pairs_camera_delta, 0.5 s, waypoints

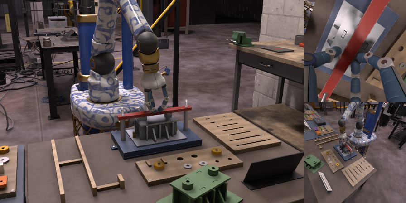R 16 25 1210, 13 91 40, 36 34 -87, 26, tips 0 -38 146, 9 7 146, -10 7 146. Base. Camera 1388, 0 -94 -33

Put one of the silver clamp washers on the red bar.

position x=+0 y=-5 z=-1 rotation rx=+0.1 ry=-0.1 rz=+0.0 grip=+38 thumb thumb_x=+0 thumb_y=-6 thumb_z=+0 index index_x=+22 index_y=+11 index_z=+1 middle middle_x=-22 middle_y=+12 middle_z=+0 | base forward=+0 left=+0 turn_left=+0.0
